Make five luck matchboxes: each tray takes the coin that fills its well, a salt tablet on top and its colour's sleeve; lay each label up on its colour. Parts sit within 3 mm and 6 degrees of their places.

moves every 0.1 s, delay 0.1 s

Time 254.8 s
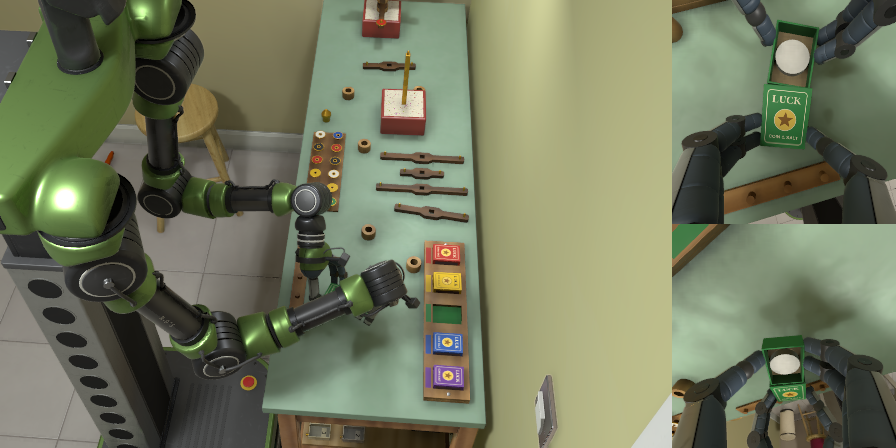C551 R523858483478597512452500412038t500472645i512528646m488528647e446816432 L502859494528595487456501410043t500530645i512470646m488470646e411820535

R492499504 L503494501505505510500
R491499505 L502495500504504508500
R491499504 L502496500503503506500
R491499504 L501497499502502504500
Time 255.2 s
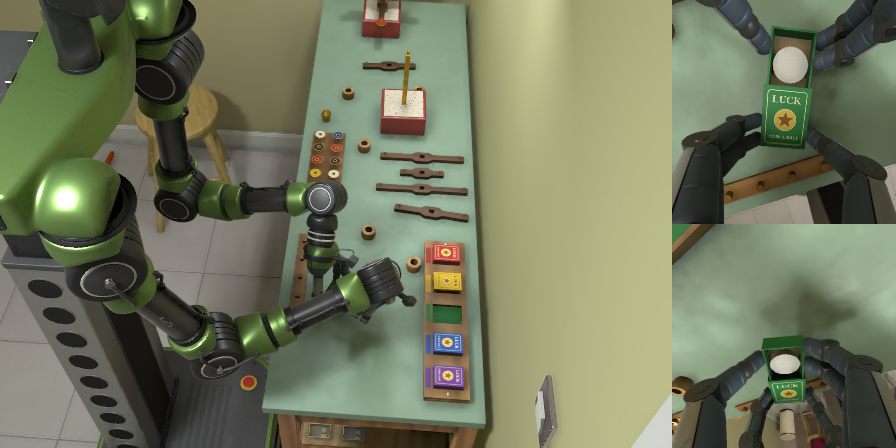C551 R521858484478597512452500412038t500472645i512528646m488528647e444816432 L502858494519598491452501412043t500530645i512470646m488470646e418821533

R491499504 L501497499
R491499504
hold
hold
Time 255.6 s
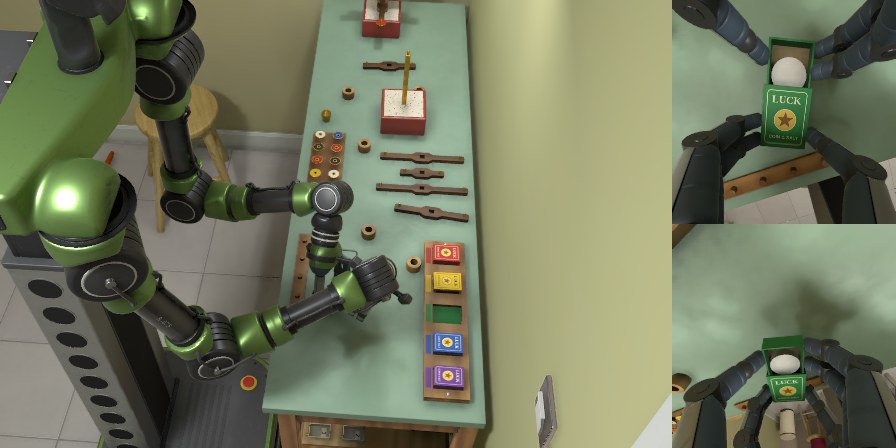C551 R519858485478597512452500412038t500472645i512528646m488528647e443817432 L502858494516598492451500413043t500530645i512470646m488470646e420821533

hold
hold
R499500500t500508498m500493498
R500500499t500503499i500497499m500497499
R501500499t500499500i500501500m500501500
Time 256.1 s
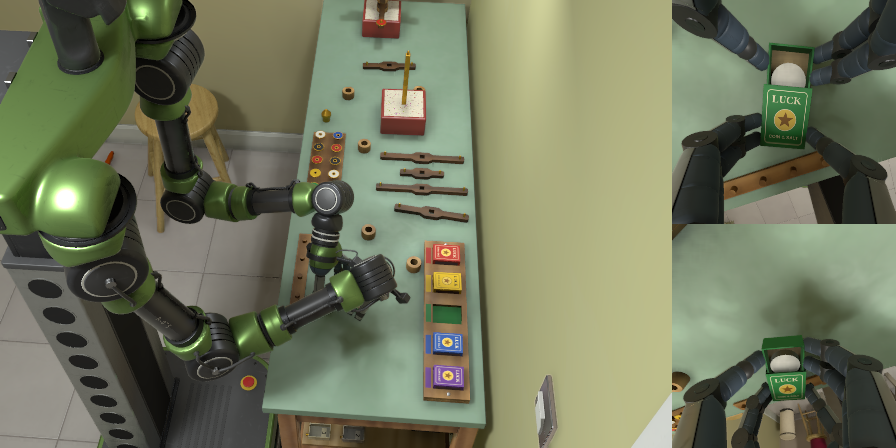C551 R519858485478597512452500412039t500472645i512528646m488528646e443817432 L503858494516598492451500413043t500530645i512470646m488470646e420821533

R504500497500500501500t500498500i500502500m500502500
R513502493503500507500t500497500i500503500m500503500
R520505486506500512500t500496500i500504500m500504500
R516504476507500512500t500495500i500504500m500504500
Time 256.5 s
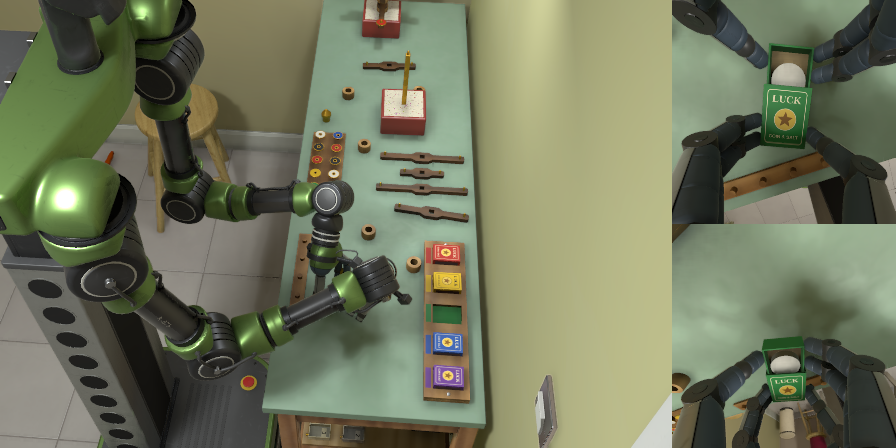C551 R521858484475596513452499412044t500469645i512530646m488530647e447815433 L503858494516598492451500413043t500530645i512470646m488470646e420821533

R505503470
R493500476i500502500m500502500
R486499487
R483498499
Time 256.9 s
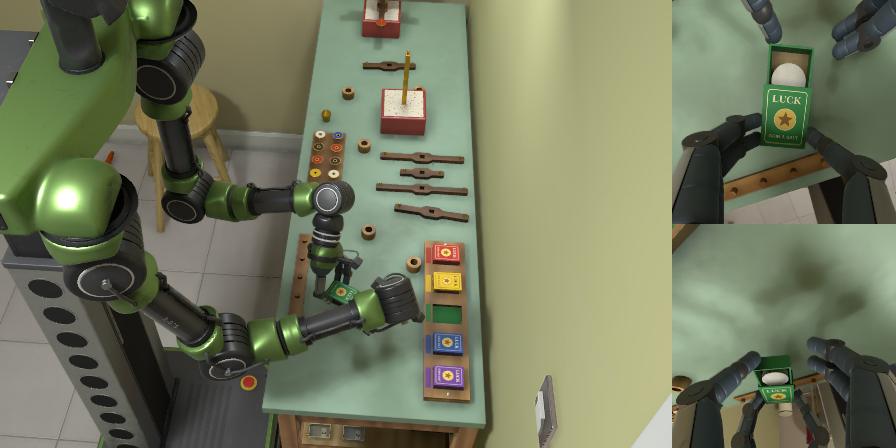C551 R523859477467592518452500412051t500465645i512533646m488533647e449815430 L503858494516598492451500413043t500530645i512470646m488470646e420821533

R482498506
R479499510
R477499512t500500501
R479498511t500501501
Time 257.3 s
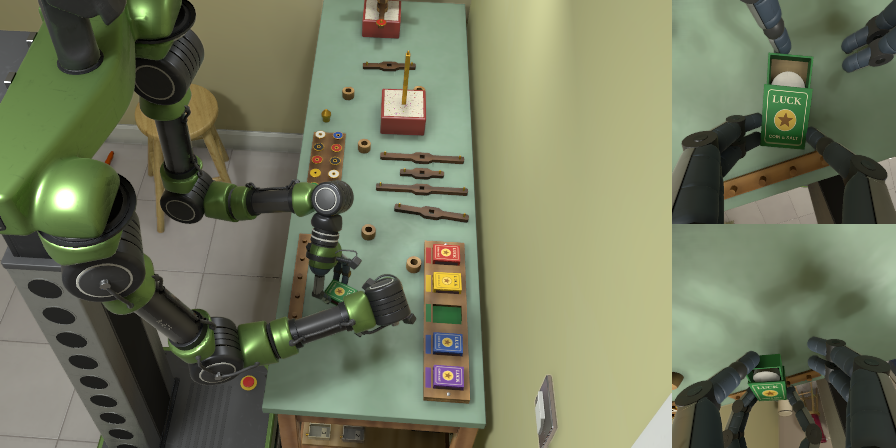C551 R517859479467593518452500412053t500464645i512534646m488534647e444817430 L502858494516598492451500413043t500530645i512470646m488470646e420821533

R481498509
hold
R492499504
Rt500502500
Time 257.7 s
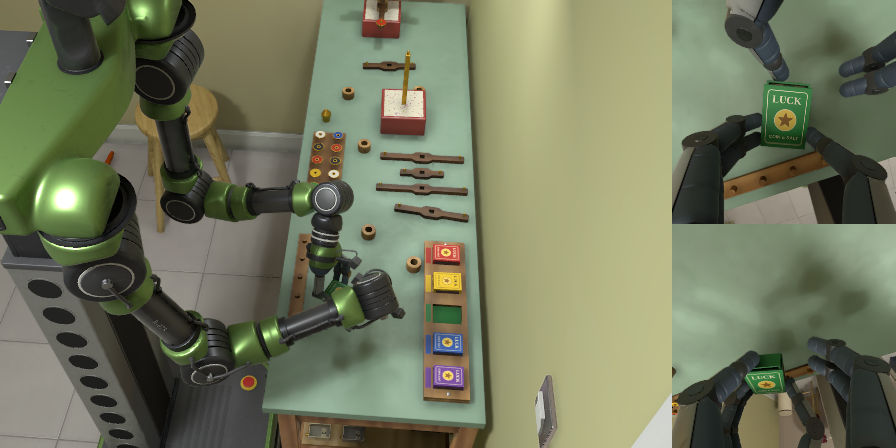C551 R513858481467593518452500412053t500464646i512534646m488534647e441817430 L502858494516598492451500413043t500530645i512470646m488470646e420821533

hold
Rt500502499
hold
R500499500500500500500t500502499 L501499501
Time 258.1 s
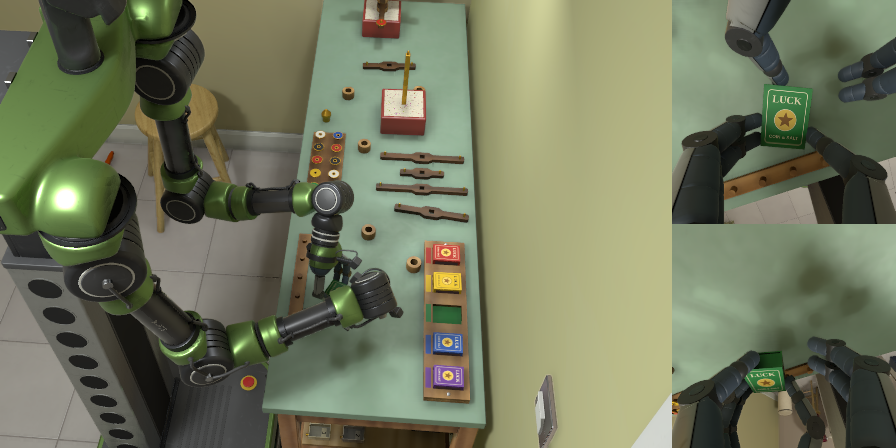C551 R512858481467593518452500412052t500465646i512534646m488534647e441818430 L502858494516598492451500413043t500530645i512470646m488470646e420821533

R508498495 L503499507500498500500
R513496490499500499500 L505498516500497500500
R502495488497500495500t500500501 L509496527500494500500
R480495487494500489500t500499500 L514495537500492499500
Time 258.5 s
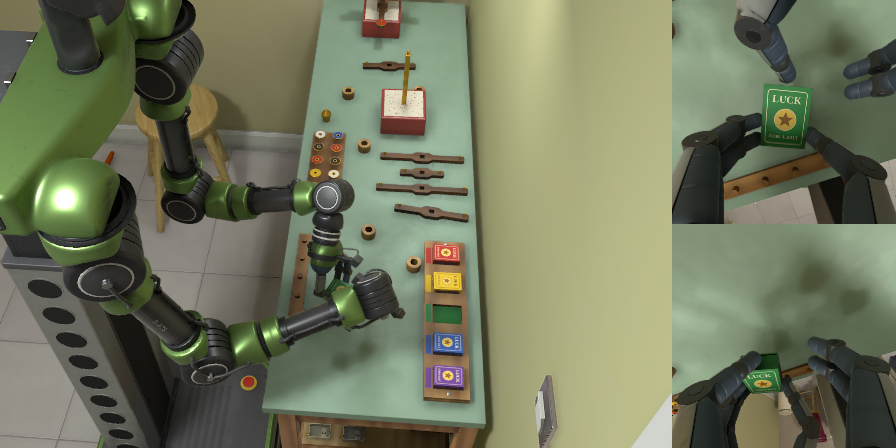C551 R515858479467593518452500412051t500466645i512534646m488534647e442817430 L504857497516598492453500412043t500530645i512470646m488470646e420821533

R452497486490500481500 L525494545500490499500
R434498485487500476500t500499500 L535495546501490499500
R434499485487500476500 L547496529501491500500
R446499487490500480500 L556498506501493500500
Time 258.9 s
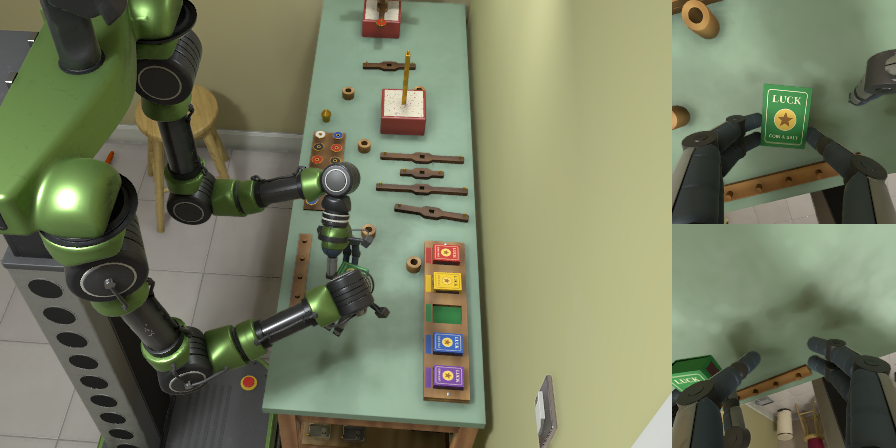C551 R502857475486599508451500413052t500465645i512534646m488534647e419821423 L512856510517598493462500408043t500530645i512470646m488470646e427821532

R467500491494500487500 L561500482501494500500
L562501466500494499500
R494500497 L560501459500493499500
L558501456500492499500
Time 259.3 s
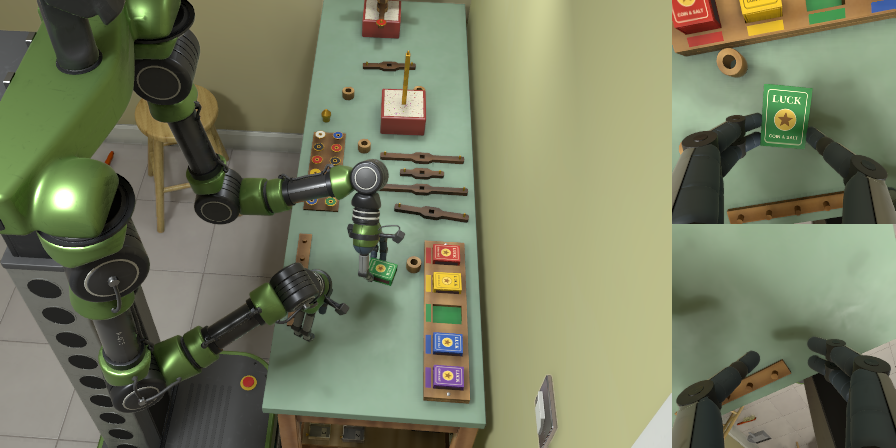C551 R492857472500600501451501413052t500464645i512534646m488534647e408821418 L531856506517598495468501405043t500530645i512470646m488470646e444819530

L559501457500490499500
R498499500 L559502459500487499500
L555503465500486499500
L548504472500486499500
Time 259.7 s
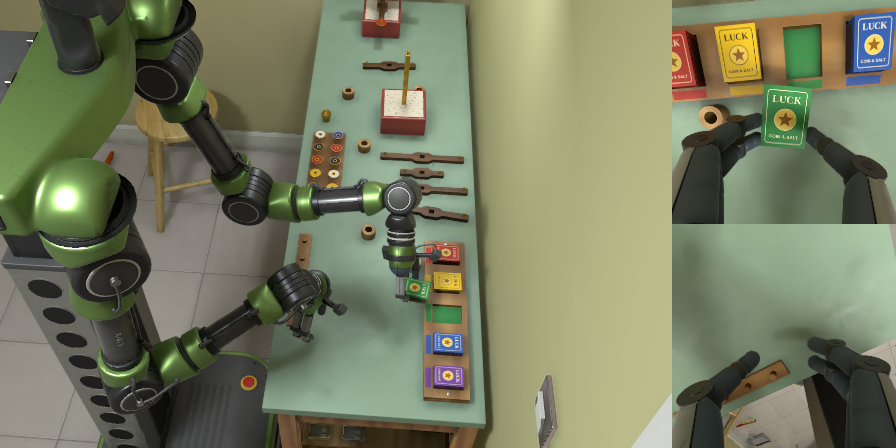C551 R491857472500600500451500413052t500464646i512534646m488534647e408821418 L549857493518598497479501402043t500530645i512470646m488470646e461813525

L538503479499489499500
L528502486499491499500
L517501492
hold
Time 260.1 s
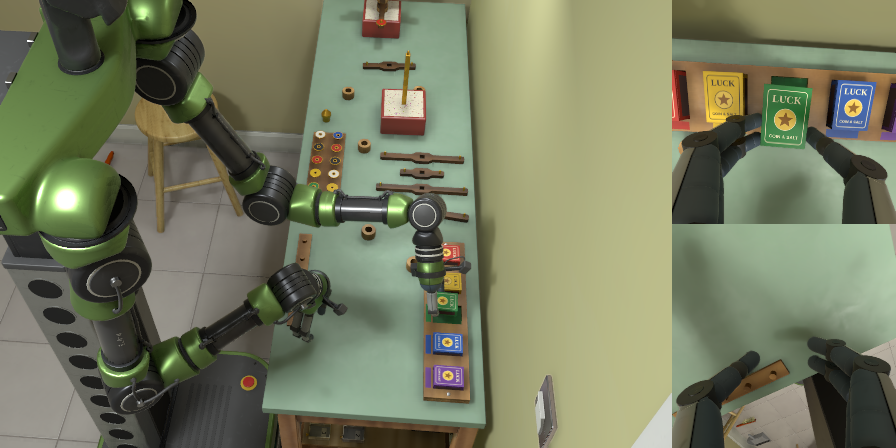C551 R491857472500600500451501413052t500464646i512534646m488534647e408821418 L562859486518598499491501400043t500530645i512470646m488470646e469809522

hold
hold
hold
L499508500500500499500
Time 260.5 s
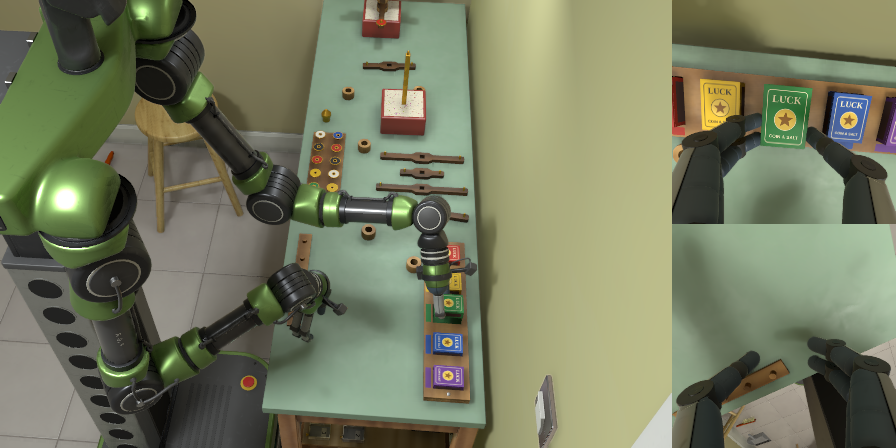C551 R491857472500600501451501413052t500464646i512534646m488534647e408821418 L563859486519598499493501400043t500530645i512470646m488470646e469809522

L500517499
L499520500500500499500
L499517500
L499511500500500499500
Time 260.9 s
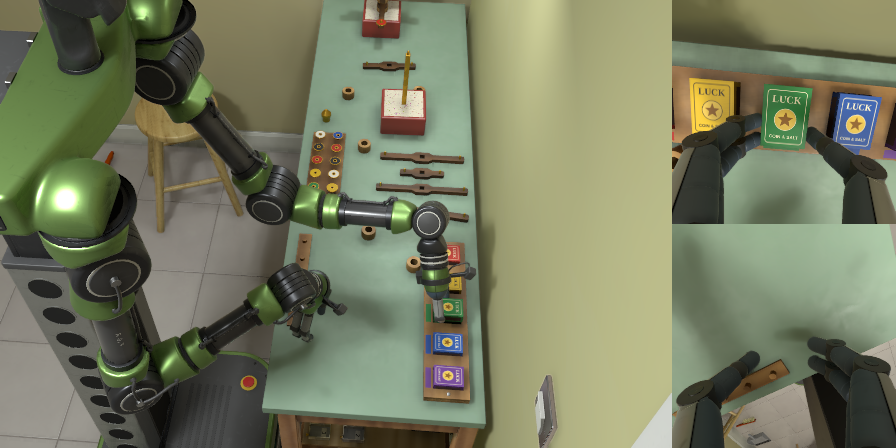C551 R491857472500600501451501413052t500464646i512534646m488534647e408821418 L563864486519598499493501400043t500530645i512470646m488470646e469809522

L500505500
hold
hold
hold
L499500500t500495499i500504499m500504499
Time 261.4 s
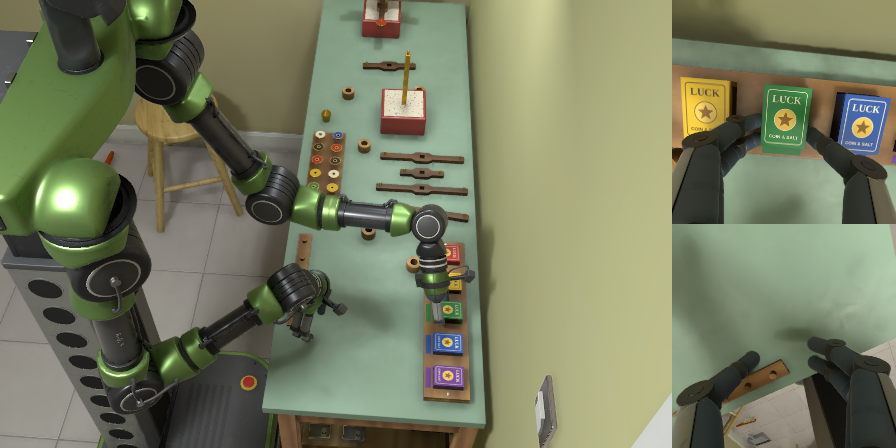C551 R491857472500600501451501413052t500464646i512534646m488534647e408821418 L563865486520598499493501400044t500530645i512470646m488470646e469809522

Lt500499500i500501500m500501500
L499501500t500502500i500498500m500499500
L499498500t500503500i500497500m500497500
L499488500t500504500i500496500m500496500
L499475500m500496500
L499459500
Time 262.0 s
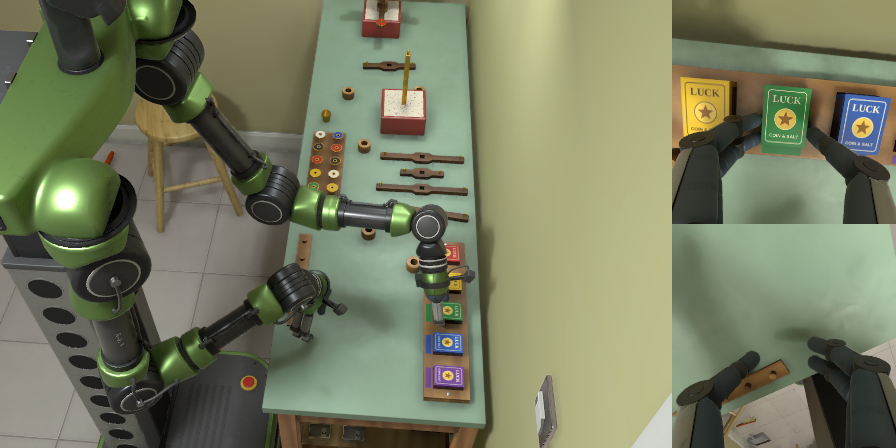C551 R491857472500600501451501413052t500464646i512534646m488534647e408821418 L563864486520598499493501400050t500534645i512466646m488467646e469809522

L499449500t500502500
L499458500i500499500
L499474500
hold
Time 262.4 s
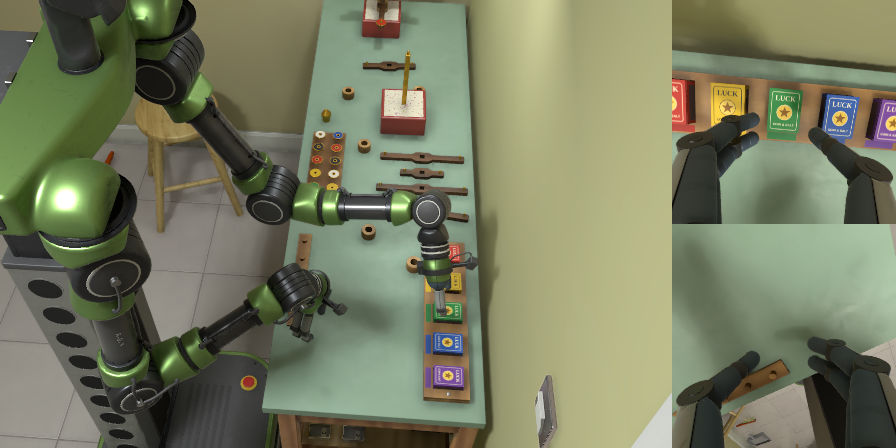C551 R491857472500600501451501413052t500464646i512534646m488534647e408821418 L563851486520598499493501400054t500536645i512465646m488465646e470808522

hold
hold
hold
hold
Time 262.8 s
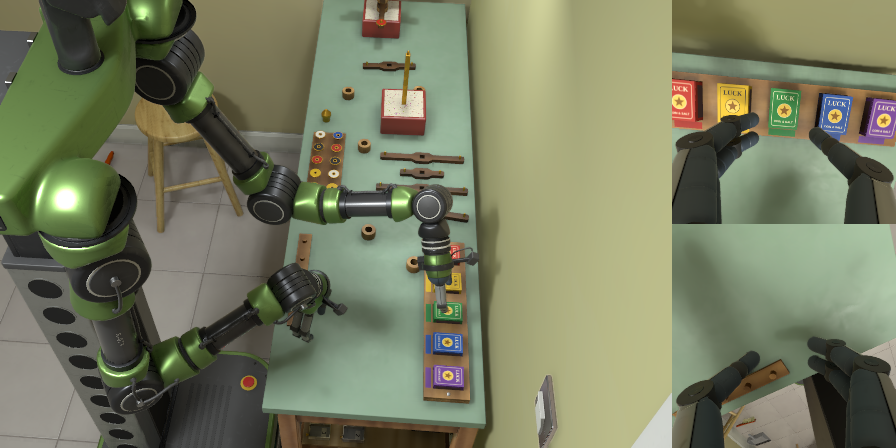C551 R491857472500600501451501413052t500464646i512534646m488534647e408821418 L563850486520598499493501400054t500536645i512465646m488465646e470808522

hold
hold
hold
hold
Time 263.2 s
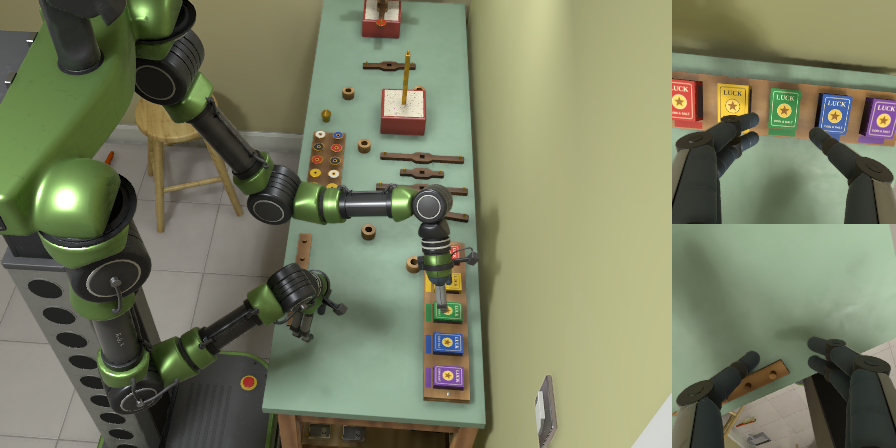C551 R491857472500600501451501413052t500464646i512534646m488534647e408821418 L563849486520598499493501400054t500536645i512465646m488465646e470808522

hold
hold
hold
hold
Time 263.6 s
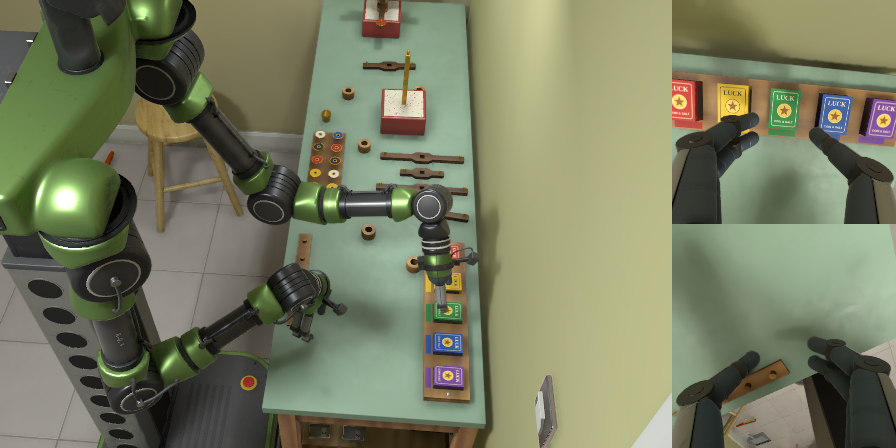C551 R491857472500600501451501413052t500464646i512534646m488534647e408821418 L563849486520598499493501400054t500536645i512465646m488465646e470808522

done
